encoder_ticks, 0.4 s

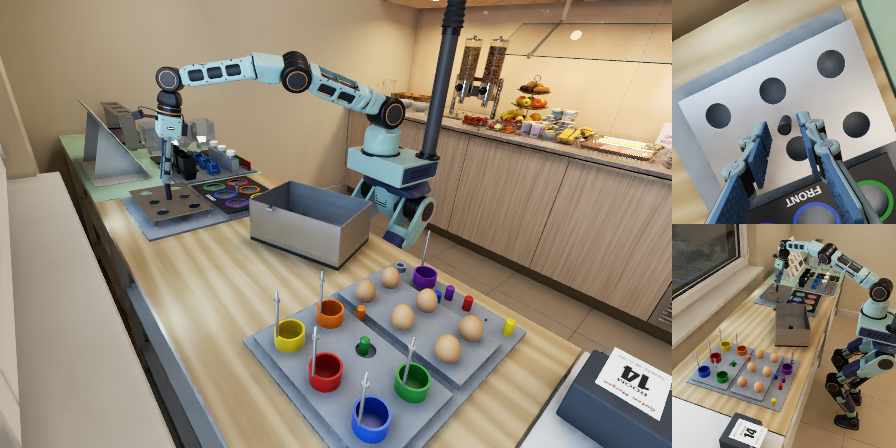R joints 11 66 -31 39 33 69 -22, 722 -262 114, 19 -3 -98, -17 -99 0, 32. Torso joints 294. Base. Camera 1002 846 491, -60 -66 -45, -76 65 7
2179,2804,1691,2497,2427,2831,1793,32,294,0,0,2048

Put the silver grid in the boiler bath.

2175,2824,1702,2524,2430,2785,1783,32,294,0,0,2048
